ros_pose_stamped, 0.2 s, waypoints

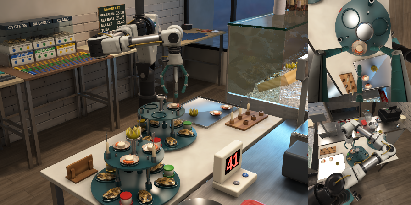R 318 -484 221, 0 0 -100, -36 93 0, 79, tips 0 -46 199, 40 23 199, -40 23 200. Base. Camera 762 -2119 820, -30 88 -36, 95 31 -2
pose: {position: {x: 0.3180, y: -0.4835, z: 0.2205}, orientation: {x: -0.181, y: 0.984, z: -0.002, w: 0.002}}
gripper: {position: 0.0790}
thumb: {thumb_x: 0.0000, thumb_y: -0.0460, thumb_z: 0.1995}
index: {index_x: 0.0397, index_y: 0.0226, index_z: 0.1990}
middle: {middle_x: -0.0400, middle_y: 0.0228, middle_z: 0.1998}
base: {forward: 0.0000, left: 0.0000, turn_left: 0.000}

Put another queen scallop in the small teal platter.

pose: {position: {x: 0.3446, y: -0.4375, z: 0.2529}, orientation: {x: -0.194, y: 0.981, z: -0.001, w: 0.000}}
gripper: {position: 0.0795}
thumb: {thumb_x: 0.0000, thumb_y: -0.0462, thumb_z: 0.1995}
index: {index_x: 0.0400, index_y: 0.0228, index_z: 0.1990}
middle: {middle_x: -0.0403, middle_y: 0.0229, middle_z: 0.1998}
base: {forward: 0.0000, left: 0.0001, turn_left: 0.000}
